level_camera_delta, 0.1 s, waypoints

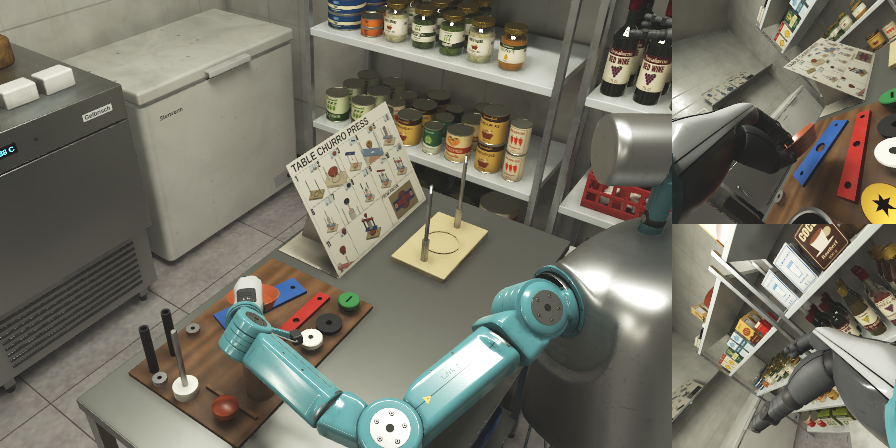R 651 444 1319, -81 -3 58, 58 2 81, 96, tips 15 -12 123, 21 106 124, 4 106 125. L -167 857 895, -9 87 49, 15 50 -85, 0, tips 15 -40 124, 24 -55 126, 6 -56 125. Base. Camera 991, 0 59 81, 100 0 0

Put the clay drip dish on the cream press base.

R500500500500500500500 L566488541503522500499t502485495i498509497m499509495 B500500500
